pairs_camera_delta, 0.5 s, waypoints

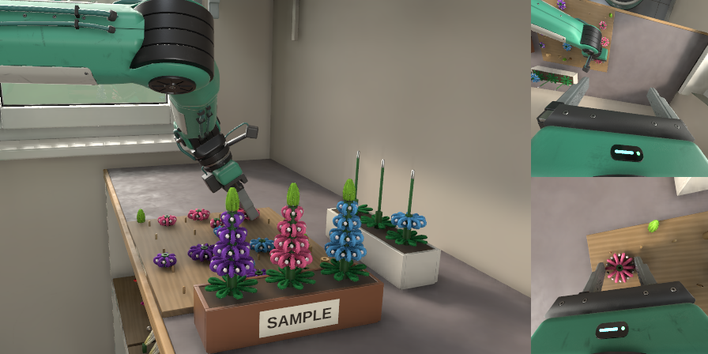R -39 68 1059, 46 80 39, 37 23 -90, 55. L -127 -343 1043, -2 97 25, -39 -24 89, 110. Base. Camera 358, 2 -97 -25

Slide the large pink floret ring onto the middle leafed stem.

R: position x=+1 y=-16 z=-5 rotation rx=+0.0 ry=+0.0 rz=-0.1 grip=-10 | L: position x=+0 y=+0 z=+0 rotation rx=+0.1 ry=+0.0 rz=+0.0
